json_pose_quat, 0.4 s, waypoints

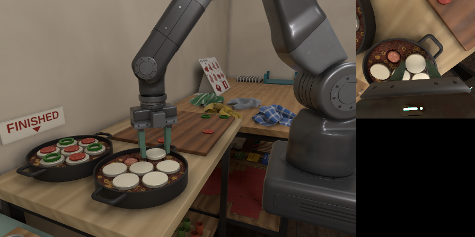R 446 111 56, 0 0 -100, -66 -75 0, 55. Base. Camera 140 616 320, 41 -87 -29, -91 -42 -1
{"arm": {"position": [0.446, 0.111, 0.056], "rotation": [0.001, 0.935, -0.355, -0.002], "gripper": 0.055}, "base": [0.000, 0.000, 0.000]}

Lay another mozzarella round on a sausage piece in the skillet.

{"arm": {"position": [0.447, 0.112, 0.046], "gripper": 0.061}}
